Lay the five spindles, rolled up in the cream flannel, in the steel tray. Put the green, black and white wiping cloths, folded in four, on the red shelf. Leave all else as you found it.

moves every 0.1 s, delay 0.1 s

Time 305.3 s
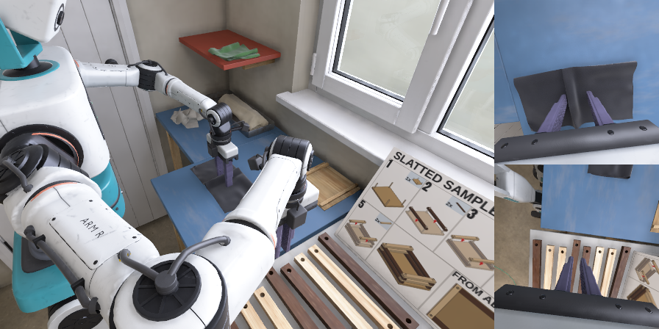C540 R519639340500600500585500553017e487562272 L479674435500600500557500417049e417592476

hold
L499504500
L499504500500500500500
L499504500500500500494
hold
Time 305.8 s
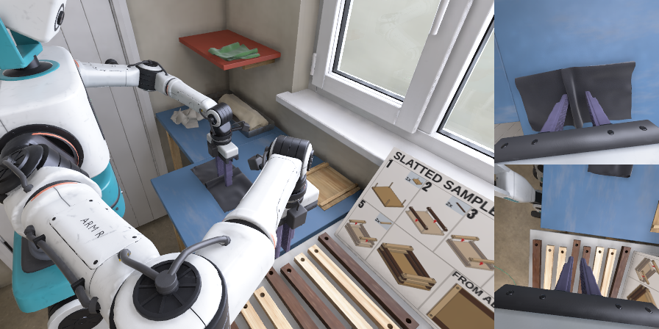C540 R519639340500600500585500553017e487562272 L479674435500600500557500418042e417592476

L499505501
hold
L499504501500500500492
hold
hold
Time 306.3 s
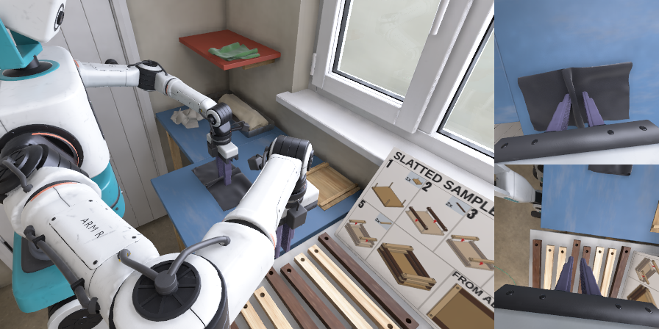C540 R519639340500600500585500553017e487562272 L479674435500600500556500417030e417592476

hold
L500505500500500501494
hold
hold
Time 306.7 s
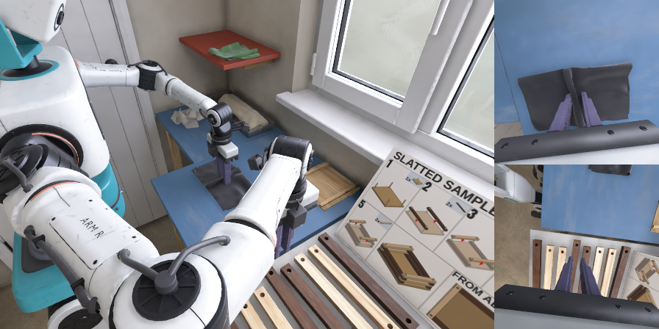C540 R519639340500600500585500553017e487562272 L479674435500600500556500417024e417592476

L499504500
L499504500500500500493
hold
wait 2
L499504501500500500493
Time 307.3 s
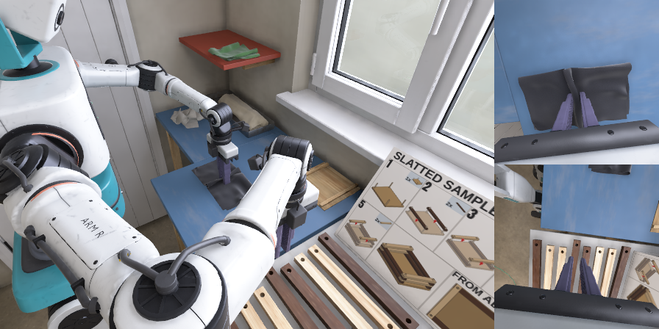C540 R519639340500600500585500553017e487562272 L479674435500600500556500417018e417592476

hold
hold
L500505500
L500505500500500501496
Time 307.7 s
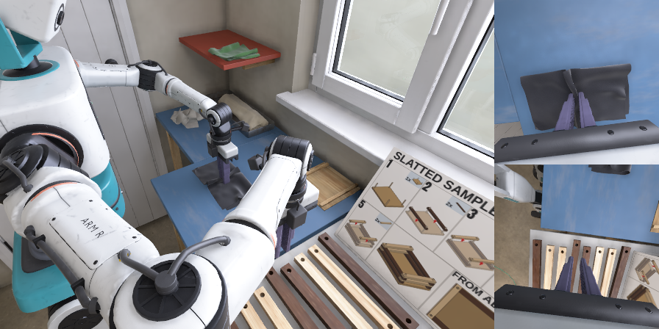C540 R519639340500600500585500553017e487562272 L479674435500600500556500417011e417592476

hold
L499504501500500500500
hold
hold
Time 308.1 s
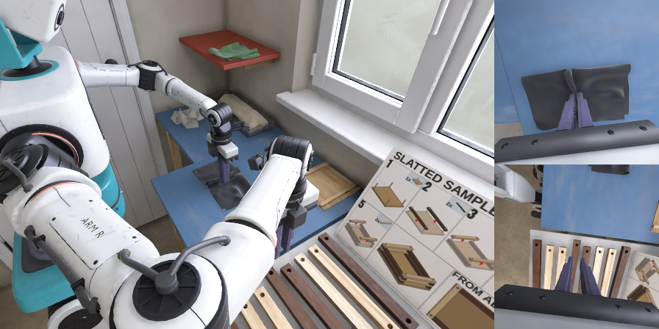C540 R519640340500600500585500553017e487562272 L479674435500600500556500417006e417592476

hold
hold
hold
hold
L499505500
hold
hold
L499504500
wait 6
L500505500
hold
hold
L499504500
hold
hold
hold
hold
hold
L499505500
hold
hold
hold
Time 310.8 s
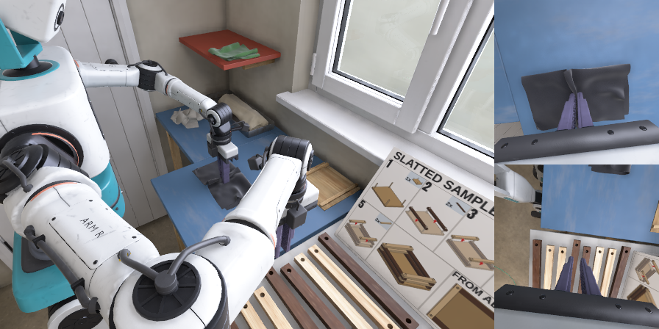C540 R519639340500600500585500553017e487562272 L479674435500600500556500417006e417592476

L499504500
hold
hold
hold
hold
L499505500
hold
hold
hold
L499504500
hold
hold
hold
L500505500
hold
hold
L499504500
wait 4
L500505500
hold
hold
L499504500
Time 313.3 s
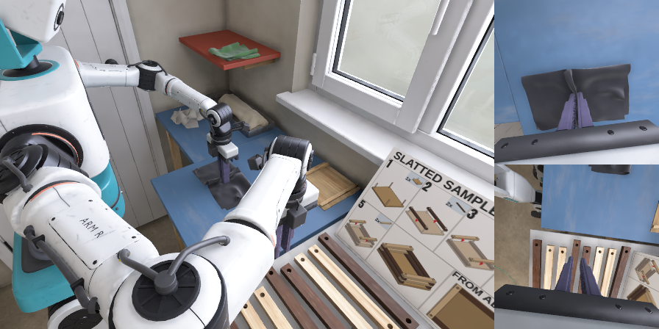C540 R519639340500600500585500553017e487562272 L479674435500600500556500417006e417592476

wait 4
L500501500
hold
L500500500500500500495
hold
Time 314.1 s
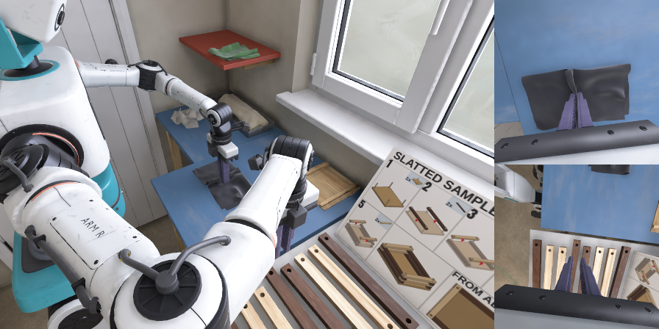C540 R519640340500600500585500553017e487562272 L479674435500600500556500417005e417592476

L500499500
hold
hold
hold
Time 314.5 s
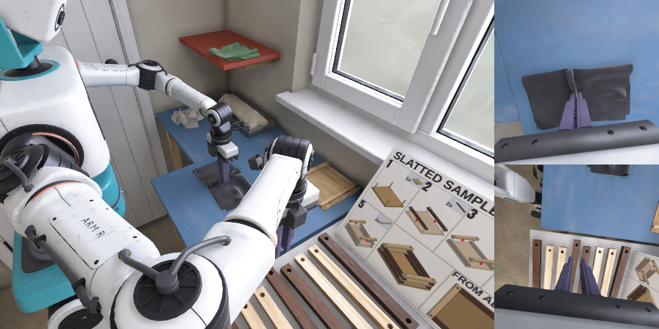C540 R519639340500600500585500553017e487562272 L479673435500600500556500417003e417592476

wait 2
L500494500
L500488500
L500482500
L500479500
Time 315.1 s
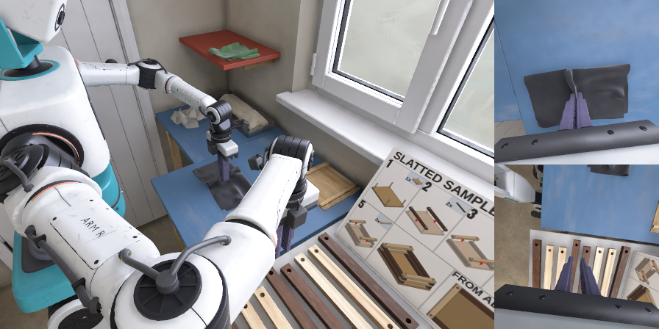C540 R519640340500600500585500553017e487562272 L479671435500600500556500417003e417591476

L501477500
L500478500
L500477500
L500477500500501501500
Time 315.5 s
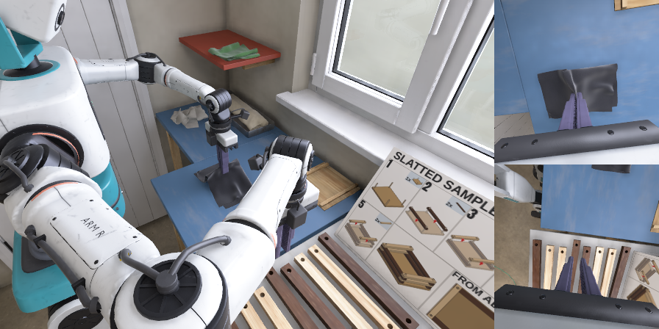C540 R519640340500600500585500553017e487562272 L479662435500600500556500417003e417586478

L500477500500502501500
L500478501500503500500
L499478501500503500500
L499478501500503500500
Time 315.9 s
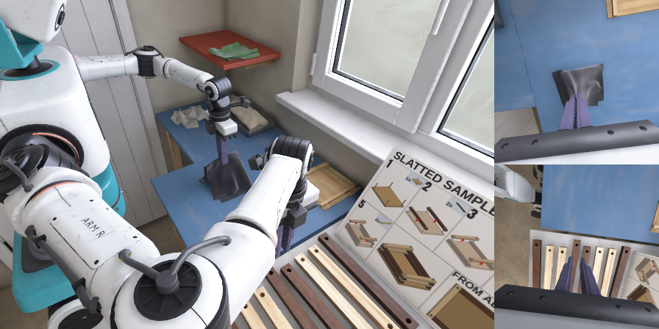C540 R519640340500600500585500553017e487562272 L479651435500600500554500416003e418581479

L500477501500503500500
L500477501500503500500
L499478502501504500500
L498478502501506500500
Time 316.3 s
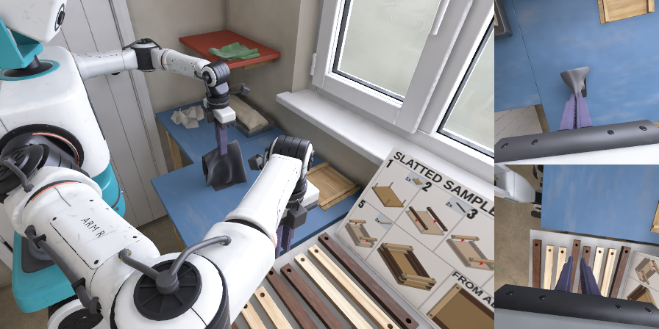C540 R519640340500600500585500553017e487562272 L479641436500600500550500414003e418576480

L497478504501508500500
L496479505501510500500
L496479506501512499500
L496478507501512499500
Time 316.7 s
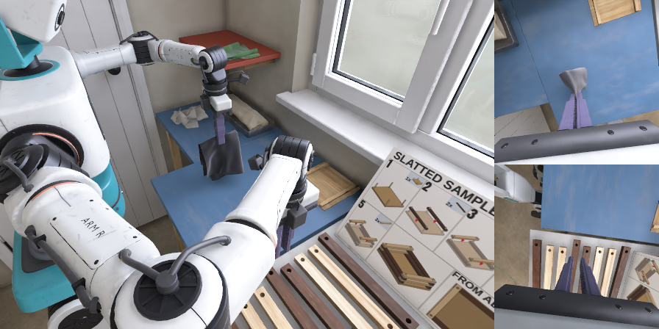C540 R519640340500600500585500553017e487562272 L478631437501600501540501408003e417571481

L496478507501512499500
L496480506501511499500
L498484505501509499500
L498490503501506500500
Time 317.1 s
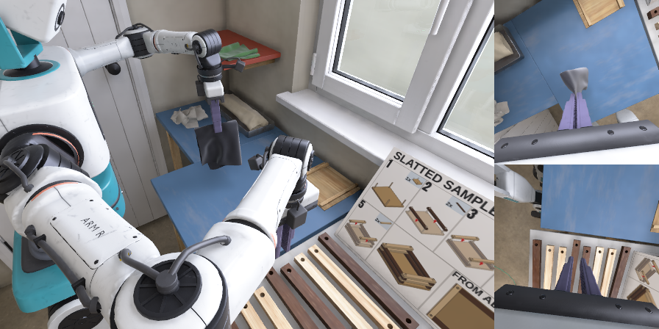C540 R519640340500600500585500553017e487562272 L476622440504600503523502403003e414567483

L499496501
hold
L500500500
hold
